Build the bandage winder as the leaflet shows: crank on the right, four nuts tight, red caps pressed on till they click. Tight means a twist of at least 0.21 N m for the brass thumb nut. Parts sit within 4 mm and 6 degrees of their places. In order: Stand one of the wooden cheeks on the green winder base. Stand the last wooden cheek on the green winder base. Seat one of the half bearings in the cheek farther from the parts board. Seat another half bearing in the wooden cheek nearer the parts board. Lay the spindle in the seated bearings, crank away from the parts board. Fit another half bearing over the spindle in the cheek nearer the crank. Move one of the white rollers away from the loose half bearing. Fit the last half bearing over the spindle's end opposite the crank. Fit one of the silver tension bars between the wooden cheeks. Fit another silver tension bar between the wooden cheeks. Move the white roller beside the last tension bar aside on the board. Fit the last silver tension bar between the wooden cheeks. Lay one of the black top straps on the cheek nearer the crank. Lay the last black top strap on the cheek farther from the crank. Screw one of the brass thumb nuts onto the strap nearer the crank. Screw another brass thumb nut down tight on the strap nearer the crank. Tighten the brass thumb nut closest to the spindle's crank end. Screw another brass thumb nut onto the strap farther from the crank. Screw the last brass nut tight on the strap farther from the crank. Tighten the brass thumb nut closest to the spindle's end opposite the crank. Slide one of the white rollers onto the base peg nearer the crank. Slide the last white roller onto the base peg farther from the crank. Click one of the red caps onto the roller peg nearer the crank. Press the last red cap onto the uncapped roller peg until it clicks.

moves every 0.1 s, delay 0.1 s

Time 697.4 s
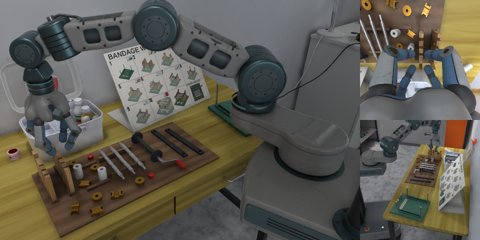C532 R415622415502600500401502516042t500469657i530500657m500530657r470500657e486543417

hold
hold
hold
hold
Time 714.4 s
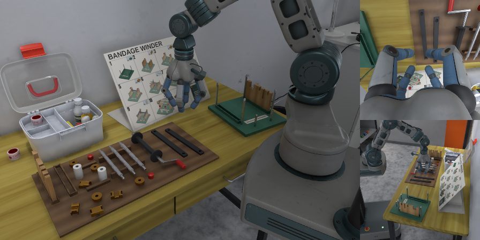C532 R499622471500600500403500522046t500467658i532500657m500532657r468500658e553516444

R450500466500499500500e466512491
R450500467500499500500e465512490
R451501467e464511489
R450501466500499501500
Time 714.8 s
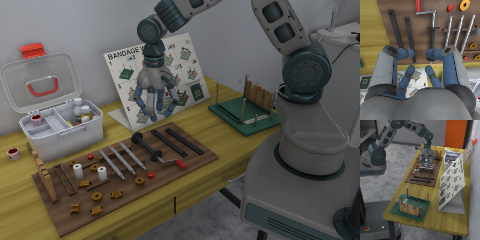C532 R478622457500600500402500520046t500467658i532500657m500532657r468500658e538520440

R451500466500498500500
R451500467
R450500467500499501500
R450500466500499501500
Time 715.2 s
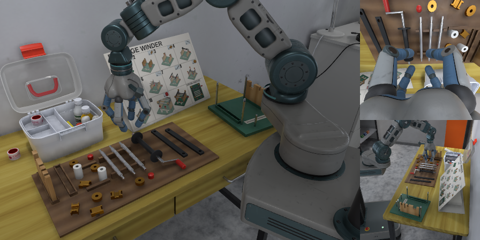C532 R456622442501600500402501519046t500467658i532500657m500532657r468500658e520525435

R451500466
R451501466500499501500
R450501467e460524479
R450500467500499501500e458527477
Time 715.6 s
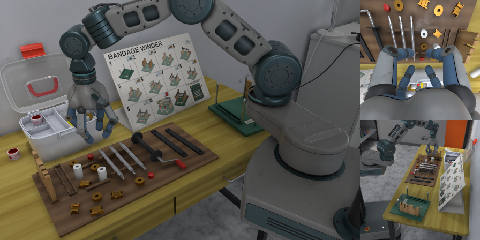C532 R435622428500600500402500517046t500467658i532500657m500532657r468500658e503533427

R452500467e459527475
R455501468501499500500e461528472
R462502474
R469504479
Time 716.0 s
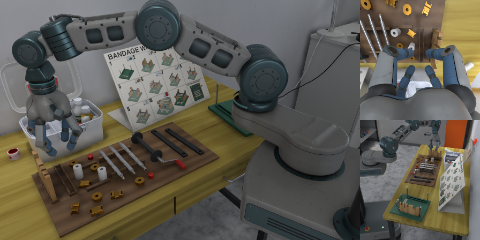C532 R414622414501600500401501516046t500467658i532500657m500532657r468500658e485545416

R480508488
R491512494
R497509499
hold
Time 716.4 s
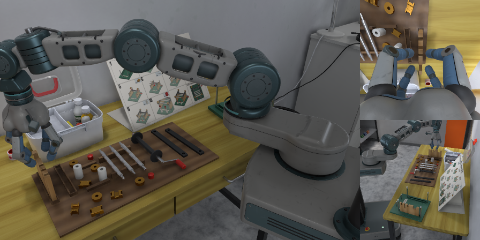C532 R405625408501600500401501516046t500467658i532500657m500532657r468500658e476553409

hold
hold
hold
hold
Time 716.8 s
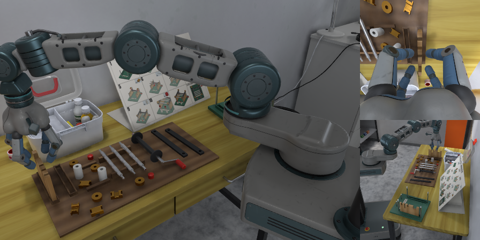C532 R404626408500600500401500516046t500467658i532500657m500532657r468500658e476553409

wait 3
R501505500
R501511500
R500514500
R500513500
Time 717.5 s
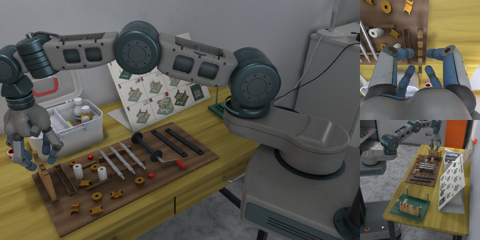C532 R405628408500600501401500516046t500467658i532500657m500532657r468500658e476554409

R500512500
R500510500499500501500
R500506500
hold
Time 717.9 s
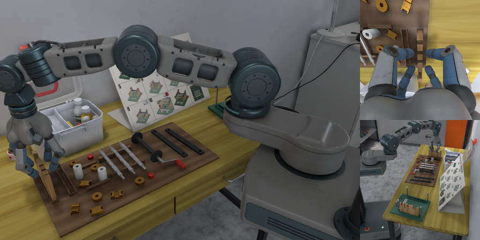C532 R405634408500600500401500516046t500467658i532500657m500532657r468500658e476556410

hold
Rt500506500i496500501m500496501r506500500
hold
Rt500506499i496500500m500495500r506500499
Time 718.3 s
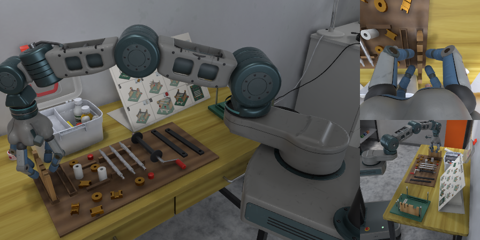C532 R405634408500600500401500516042t500470658i531500658m500531658r470500658e476556410

Rt500506500i494500500m500494500r506500500
Rt500506500i494500500m500494500r506500500
Rt500505500i495500500m500494500
Rt500506500i494500500m500494500r505500500
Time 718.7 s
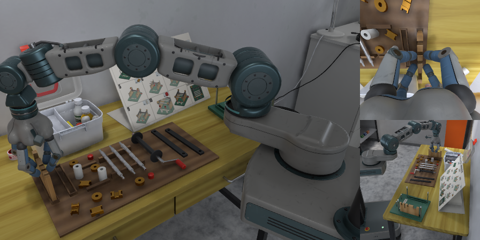C532 R405634408500600500401500516028t500478658i525500658m500524658r477500658e476556410

Rt500505500i494500500m500494500r506500500
Rt500505500i494500500m500494500
Rt500504498i494500497m500494497r505500497
Rt500511494i484500491m500483491r516500491
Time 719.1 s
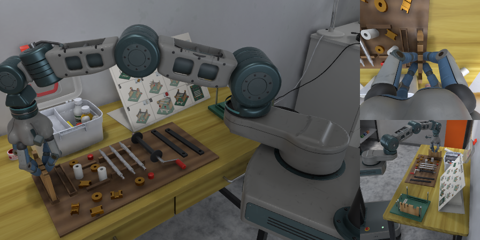C532 R405634408500600500401500516020t500481659i521500659m500520659r481500659e476556410

Rt500518489i474500484m500473483r526500484
Rt500519489i471500482m500471482r529500482
Ri472500483r528500483
Rr527500483
Ri473500483
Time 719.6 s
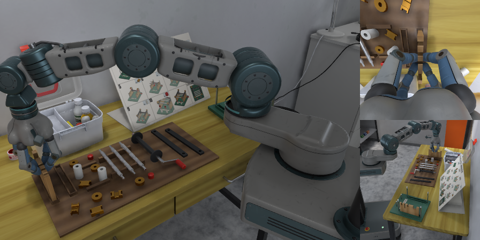C532 R405634408500600500401500516015t500484657i518500657m500518657r483500657e476556410

hold
R500498500
R500493500
R500487500
R500481500
R502477501
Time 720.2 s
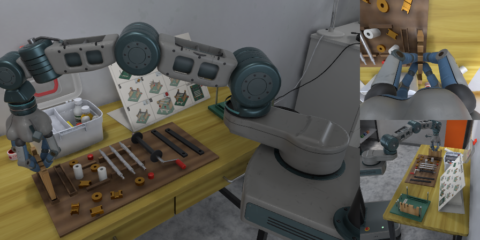C532 R405630408500600500401500516015t500484657i518500657m500518657r483500657e476554410

R506473504501500500500
R514473509e514482507
R525481518e524478517
R535492526500501500500e531475524
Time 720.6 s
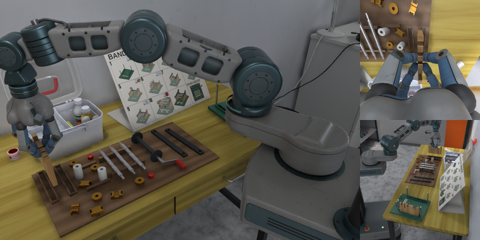C532 R409620410499600501401499516015t500484657i518500657m500518657r483500657e480548411

R543497531e539475528
R548498532500501500500
R550498534
R550498535500501499500
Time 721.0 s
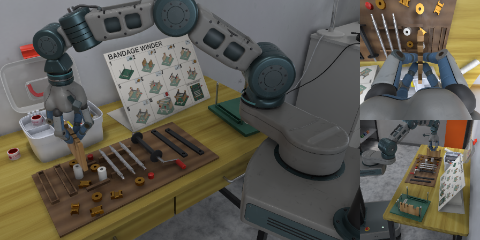C532 R427619424498600501402498517015t500484657i518500657m500518657r483500657e496537422

R550498535500502499500
R550498534
R550498534501501500500
R549499534501501500500
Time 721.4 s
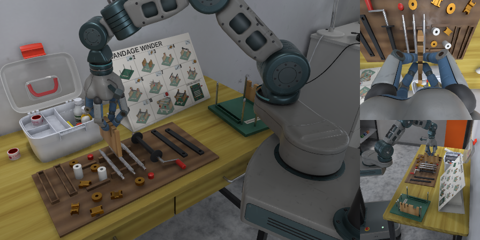C532 R449618438498600502402498519015t500484657i518500657m500518657r483500657e515527431

R549499534501502499500
R549498534
R550498534500501500500e541490513
R550498535500501500500e541492512
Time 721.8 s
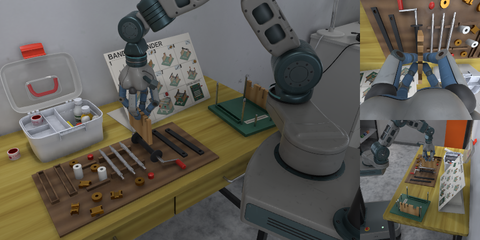C532 R470618453498600503402497521015t500484657i518500657m500518657r483500657e532520437

R550499535501502500500
R548499534
R549498534
R550498534500502500500
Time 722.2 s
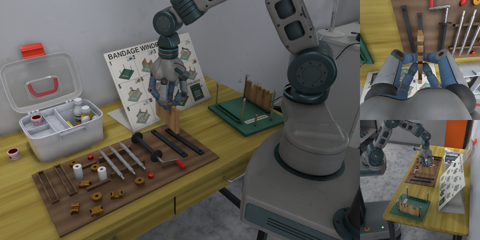C532 R492617468497600504403496523015t500484657i518500657m500518657r483500657e549516441

R550499534501502500500
R549499534
R549499535501501500500
R549499535501502500500
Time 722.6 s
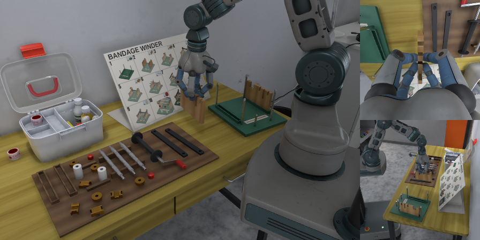C532 R513617482497600505403496524015t500484657i518500657m500518657r483500657e564513444

R550498534
R549498534e526503506
R547499533500501500500
R544502530
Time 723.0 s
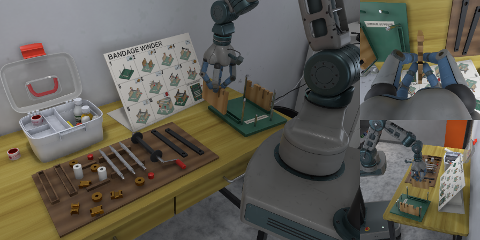C532 R535616497497600505404495526015t500484657i518500657m500518657r483500657e575513446

R534511524501501500500
R523519517
R512520508
R504516503t500517490m500471481
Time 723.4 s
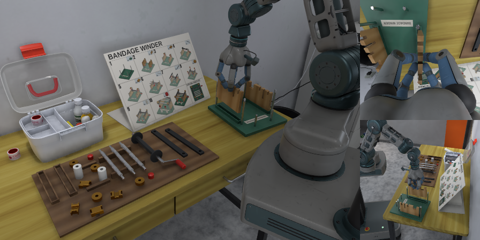C532 R548622506496600506404495527015t500484657i518500657m500518657r483500657e581515451

R501509500
hold
hold
hold
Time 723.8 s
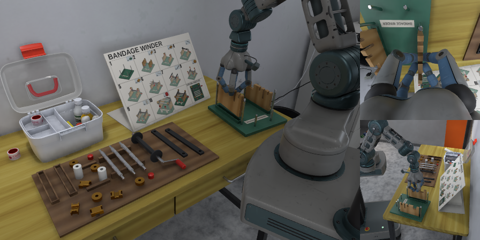C532 R549625507496600506404495527015t500484656i518500657m500518657r483500657e580517453

hold
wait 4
R500504500500500501500
R500507499500500502500
R500505499
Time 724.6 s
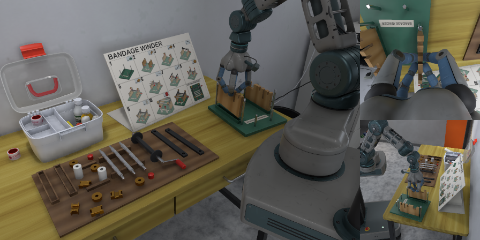C532 R548626507496600506404494527015t500484656i518500657m500518657r483500657e580517453

hold
R500500500
hold
hold
hold
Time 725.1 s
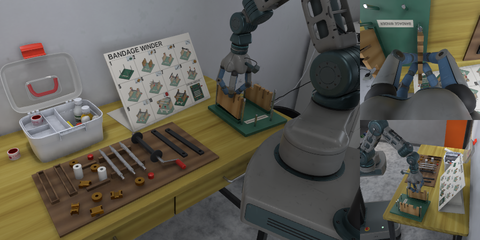C532 R549627506495600506404493527015t500484656i518500657m500518657r483500657e580517454

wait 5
R500502499
R501504499
R501505499
R500504500
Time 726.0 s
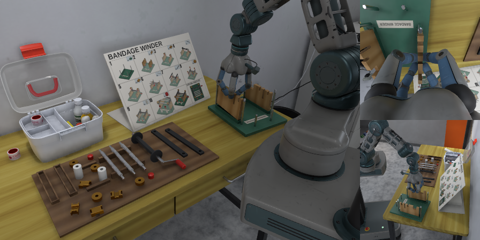C532 R549629506495600506404493527015t500484656i518500657m500518657r483500657e580517454

hold
hold
R500499500
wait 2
R501500499
R501500498t500516491
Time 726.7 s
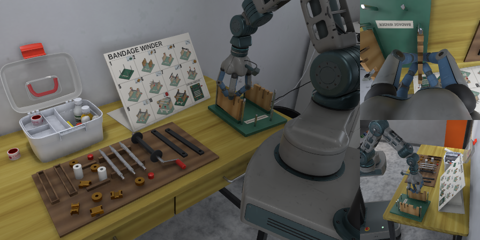C532 R549629506495600506404493527015t500484656i518500657m500518657r483500657e580518454

R501501498
hold
R500503500498500499500
R499504502497500498500
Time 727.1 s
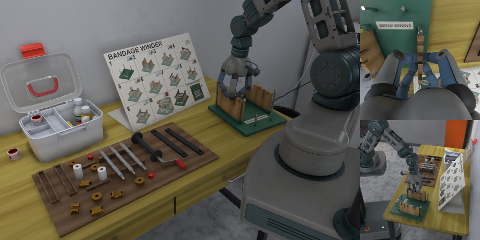C532 R549630506495600506404493527015t500484656i518500657m500518657r483500657e580518454

R498505503497500498500
R498505502497500498500
R499504502
R499503502499500499500
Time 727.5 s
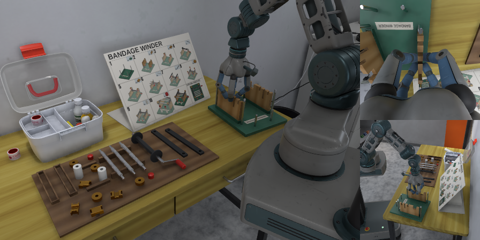C532 R549632506497600502404497527015t500484656i518500657m500518657r483500657e578520458

R499501501
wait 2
Rt500508496i486500493m500485492r514500493
Rt500499500i499500500m500499500r500500499
Rt500498500i502500500m500502500r498500500
Rt500496500i504500500m500504500r496500500
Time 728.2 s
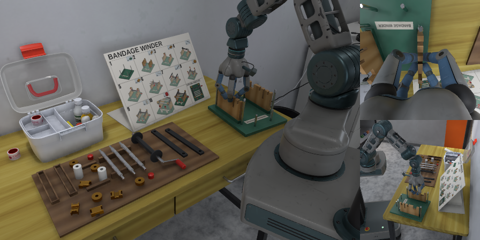C532 R548632507498600501404498527017t500483657i519500657m500519657r482500657e577520459

Rt500490500i510500500m500510500r489500500
Rt500486500i514500500m500513499r486500500
Rt500489500i510500500m500510500r489500500
R500500500t500496500i504500500m500504500r495500500
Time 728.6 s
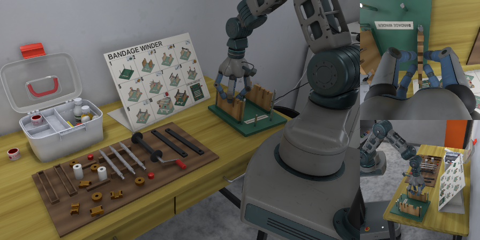C532 R548633507498600501404498527036t500473657i528500657m500527657r473500657e577520459

hold
Ri499500500r501500500
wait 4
R500491500i498500499m500498499r502500499
R500481499t500504498i491500497m500491497r508500497
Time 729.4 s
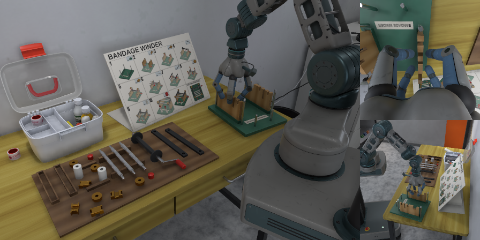C532 R548633507498600501404498527044t500468657i532500657m500532657r469500657e577520459

R497475497t500501500i497500499m500497499r503500499
R494476493499501500500t500505498i492500497m500491497r508500497
R486486485t500509497i487500495m500487495r513500495
R479498475499502500500t500499501i501500501m500501501r498500501
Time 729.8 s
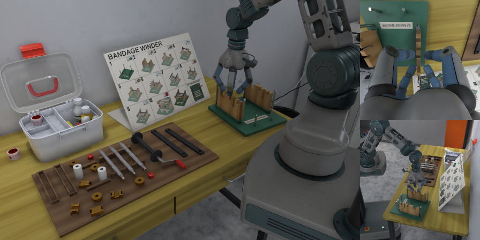C532 R547623506498600501404498528036t500471656i526500655m500526655r474500655e579517454

R471505466500502500500t500500501i498500500m500499500r502500500
R465507460500503499500t500494503i511500504m500511504r490500504e486498486
R462507457500503499500i508500503m500508503r493500503
R462507456500503500500
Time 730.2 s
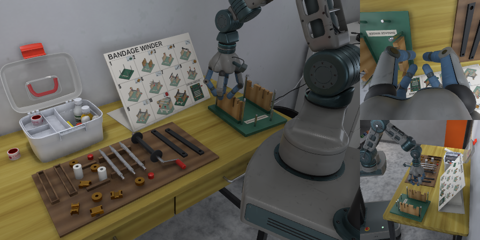C532 R535624492499600501405498531031t500473656i523500655m500523655r477500655e574515449

R462508456499504500500
R462508456499504500500
R462507456499504500500
R462507456500504500500
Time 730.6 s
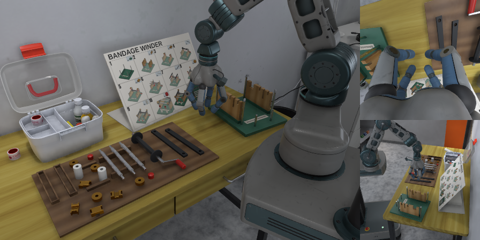C532 R519627473499600501407499536040t500470657i530500657m500530657r471500657e564514444

R462508456500504500500
R462508456499504500500e473508489
R462508456499504501500
R463507456500504501500
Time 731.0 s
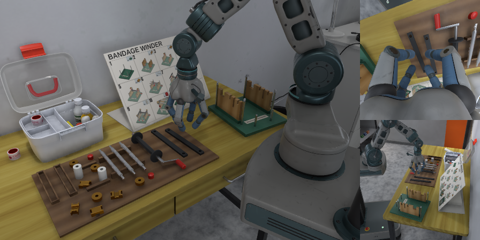C532 R502631454500600500409500542041t500470657i530500657m500530657r471500657e552516439

R462507456500503500500
R461508456500503500500
R462508456499504500500
R462507456499504500500
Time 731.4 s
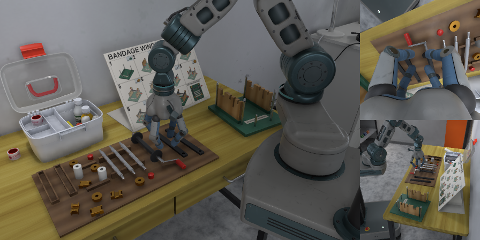C532 R485634436500600501412500547041t500470657i530500657m500530657r471500657e538519432

R462507456500503501500
R462508456500503501500
R464508457e469517479
R466507461500502500500e472519480
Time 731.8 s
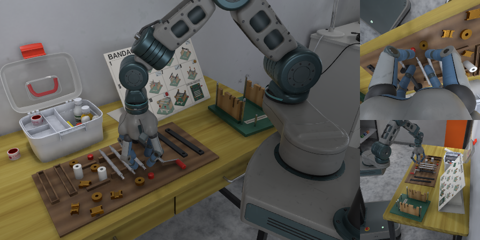C532 R469637416500600500415500552041t500470657i530500657m500530657r471500657e523524423

R471507467e477515482
R477509474500501501500
R487512485499501501500
R495512494
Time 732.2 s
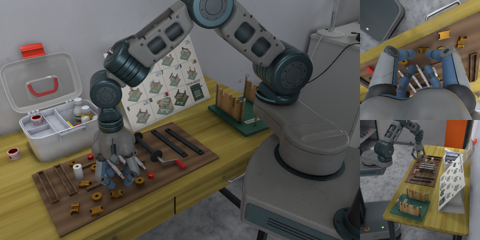C532 R456641402501600501416500554041t500470657i530500657m500530657r471500657e511532415

R499507499
hold
hold
R500500500
